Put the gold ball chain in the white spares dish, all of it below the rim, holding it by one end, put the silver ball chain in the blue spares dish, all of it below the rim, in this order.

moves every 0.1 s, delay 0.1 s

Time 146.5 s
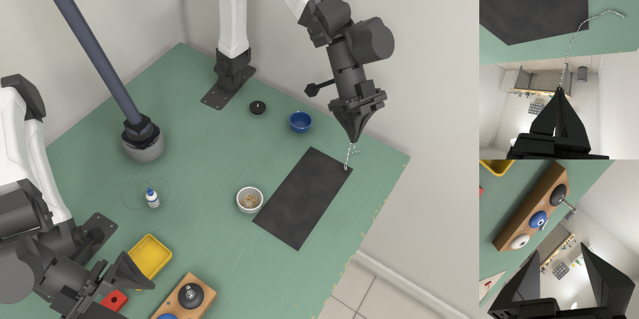C555 R460670295581548468558439555075 L561661378532568434589503546002

L526443543498473497500
L515446543499474497500
L500452542499477497500
L487459541499479497500
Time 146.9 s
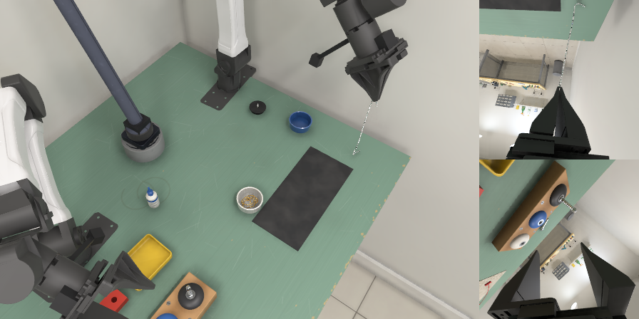C555 R460670295581548468558439555075 L569642393554566448569501572002

L473466541499482498500
L463471539499485498500
L455478536499489498500
L450485532500493499500
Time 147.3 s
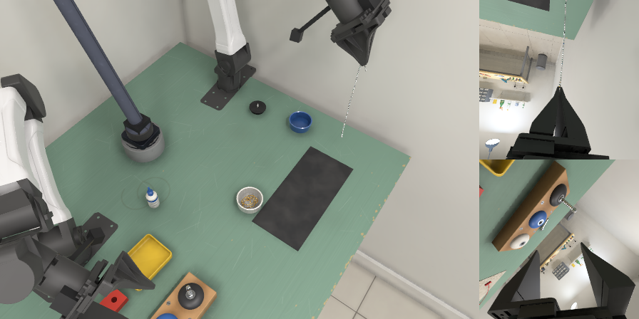C555 R460670295581548468558439555075 L561633404563565457556500583002

L451493530
L457496527
L466497522
L475497517
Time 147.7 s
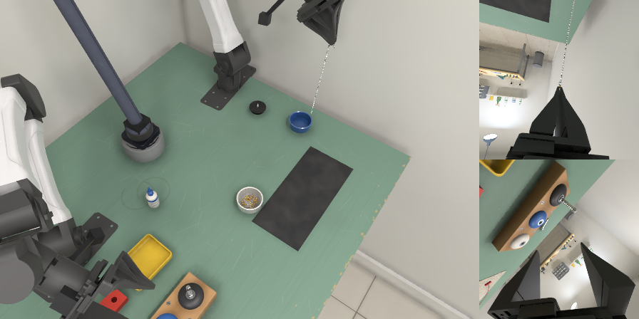C555 R460670295581548468558439555075 L545629414565564460553500585002

L485499511
hold
L496501503500499500500
hold
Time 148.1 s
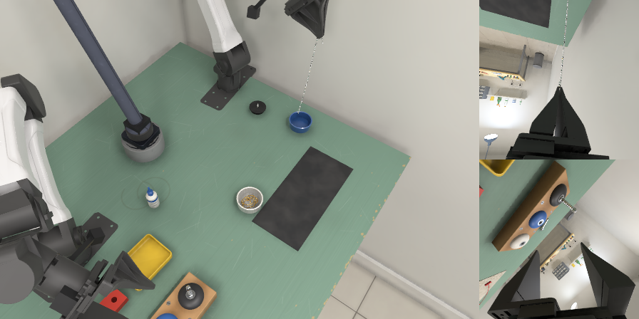C555 R460670295581548468558439555075 L541628416565564460553500585002

hold
hold
hold
L498507502
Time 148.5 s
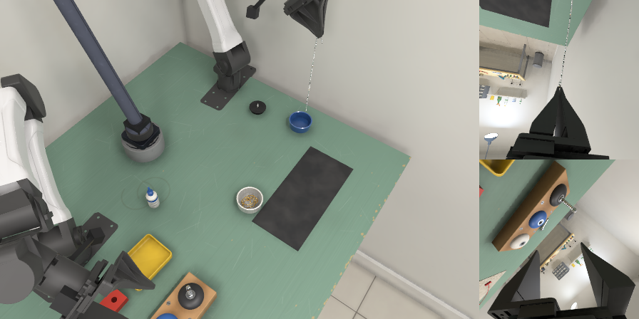C555 R460670295581548468558439555075 L541628416565564460552500585002

L497514502501499501500
L498525501501498502500
L499534499501498502500
L500541499501498502500
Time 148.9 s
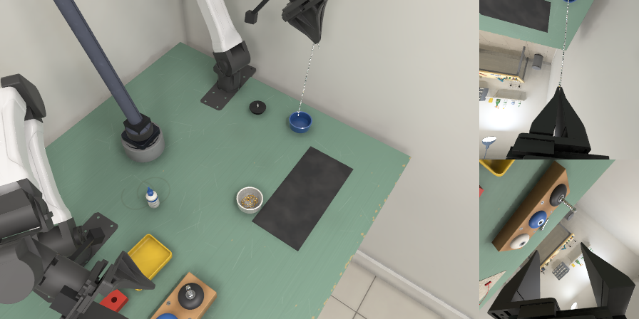C555 R460670295581548468558439555075 L540635417564566462551500586002

L499544499501498502500
L499546500501498502500
L499547500501498503500
L499547501502498503500
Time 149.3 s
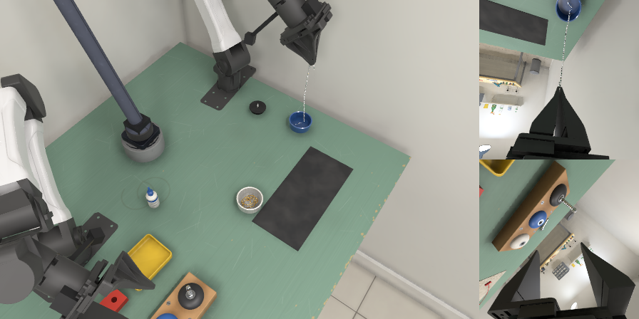C555 R460670295581548468558439555075 L540650416563569464550500587002

L499546501502498503500
L500546501501498502500
L499547500501498502500
L499547500501498502500
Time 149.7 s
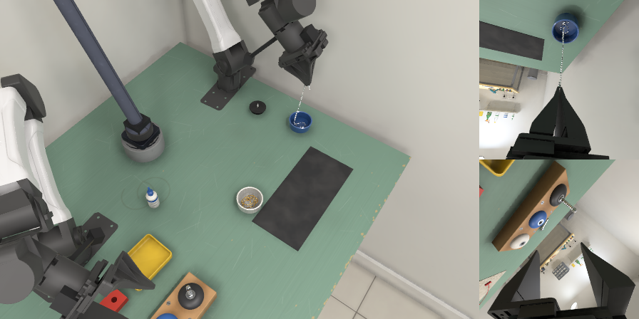C555 R460670295581548468558439555075 L540664417561572466549500587002

L499547501501498503500
L499547501501498503500
L499547500502498503500
L498545501502498503500
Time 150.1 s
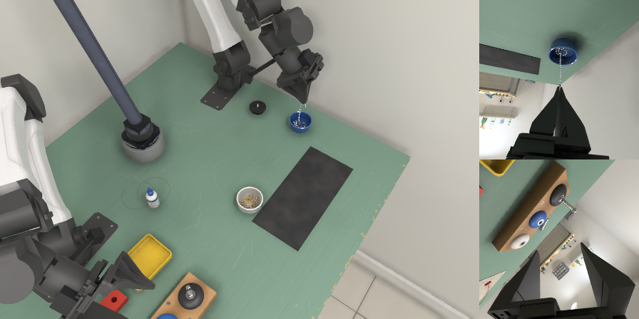C555 R460670295581548468558439555075 L539679417559574468547500588002

L498540502502498503500
L498531502
L499522501
hold
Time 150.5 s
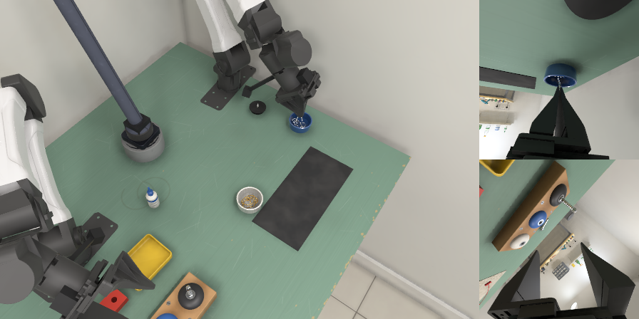C555 R460670295581548468558439555075 L539691417558576470546500589002

hold
hold
L499504501500499501510
hold
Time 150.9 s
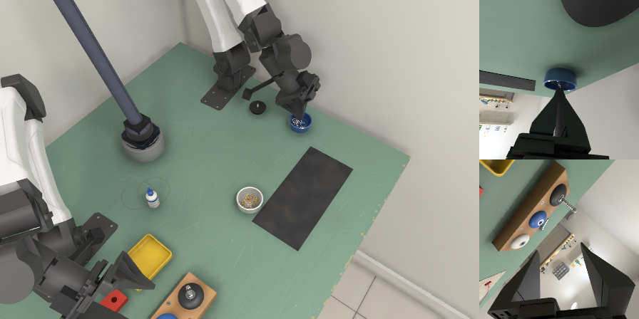C555 R460670295581548468558439555075 L539692417558576470546500589005

hold
hold
L499502501
L499493501
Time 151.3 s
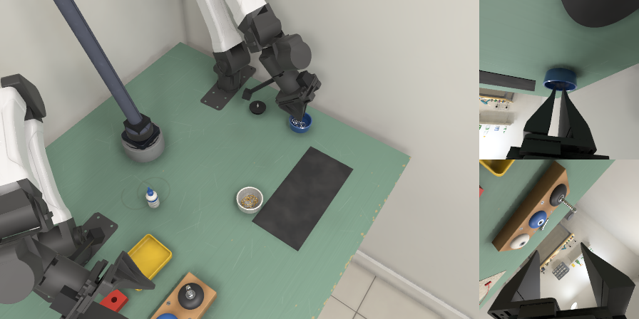C555 R460670295581548468558439555075 L539692417558576470546500589012

L499480501500500500500
L502461499499500499500
L507444495497500497518
L510436493497500496500
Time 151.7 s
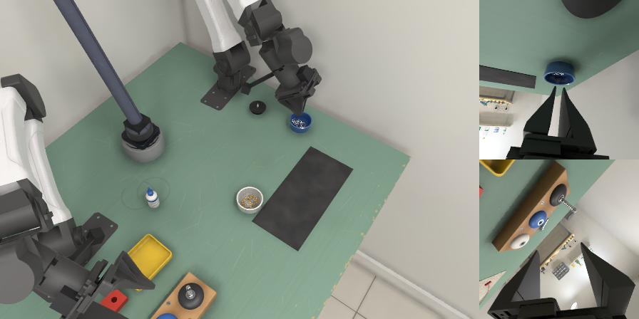C555 R460670295581548468558439555075 L539686417557577471546499589015

L510438494498500496520
L509449495
L508462496499500498500
L506478498
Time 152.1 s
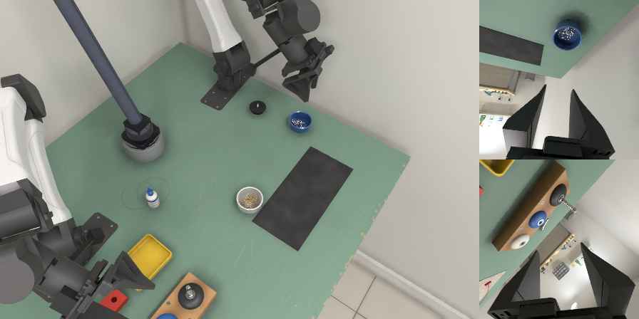C555 R460670295581548468558439555075 L542666415560573468546500589045

hold
hold
hold
hold
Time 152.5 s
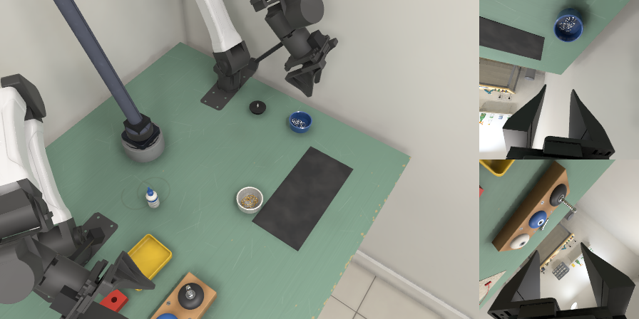C555 R460670295581548468558439555075 L543664415561573468546500589045

hold
hold
hold
hold
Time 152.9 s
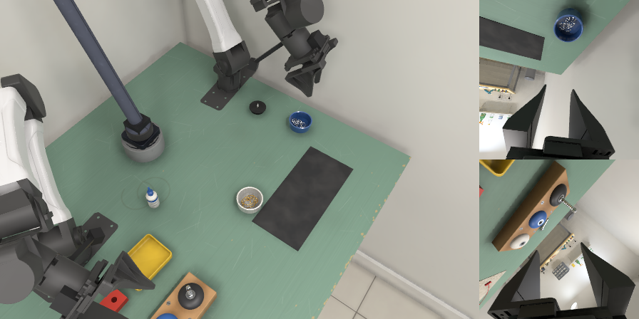C555 R460670295581548468558439555075 L543664415561573468546500589045

hold
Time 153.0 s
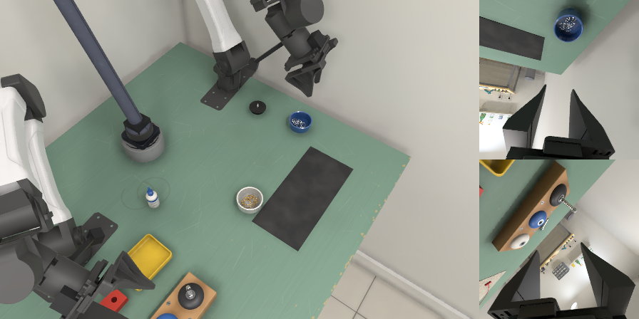C555 R460670295581548468558439555075 L543664415561573468546500589045

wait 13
L501497500
done
